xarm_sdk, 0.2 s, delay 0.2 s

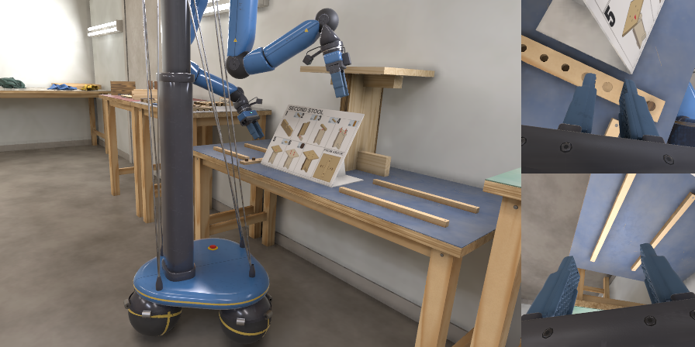R 295 -461 1046, 19 -24 -95, 72 69 -3, 67. L 286 106 819, 30 -52 -80, -88 -47 -3, 28. Base. Camera -463 -1422 1089, 43 86 -26, 90 -44 4
right.set_servo_cartesian([294.8, -461.3, 1045.8, -178.3, 17.9, 134.1])
right.set_gripper_position(609)
left.set_servo_cartesian([286.0, 106.1, 819.1, -177.9, -36.6, -63.1])
left.set_gripper_position(253)
base.move(0.0, 0.0, 0.0)

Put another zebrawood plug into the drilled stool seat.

right.set_servo_cartesian([295.1, -461.3, 1045.7, -178.3, 17.9, 134.1])
left.set_servo_cartesian([251.1, 78.4, 766.5, -180.0, -40.7, -58.2])
base.move(0.2, -0.1, 0.0)
